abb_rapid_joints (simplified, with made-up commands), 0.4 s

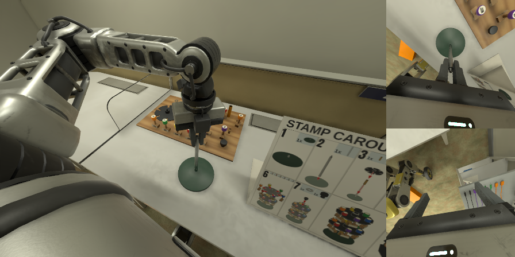R joints 105 33 65 108 72 102 34, 57 -572 282, 0 0 -100, 0 -100 0, 110. L joints 104 50 -93 131 -78 90 125, 316 156 197, 0 0 -100, 70 -72 0, 12. Torso joints 352. Base. Head 31 45. Camera 110 43 478, 61 37 -70, 52 -85 0
T_ROB_R: MoveAbsJ [105.3,32.9,64.5,108.5,72.1,101.6,34.0], v10, fine, tool0;
T_ROB_R: g_MoveTo 110.0;
T_ROB_L: MoveAbsJ [103.9,50.0,-93.3,131.2,-78.5,89.5,125.0], v10, fine, tool0;
T_ROB_L: g_MoveTo 11.6;
Set_torso [351.5];
Set_base [0.0,0.0,0.0];
Set_head [31.5,44.6];

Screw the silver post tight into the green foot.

T_ROB_R: MoveAbsJ [105.3,32.9,64.4,108.4,72.1,101.7,34.0], v10, fine, tool0;
T_ROB_L: MoveAbsJ [102.1,50.0,-91.1,131.4,-79.2,90.9,75.5], v30, fine, tool0;
T_ROB_L: g_MoveTo 9.2;
Set_head [31.4,44.6];
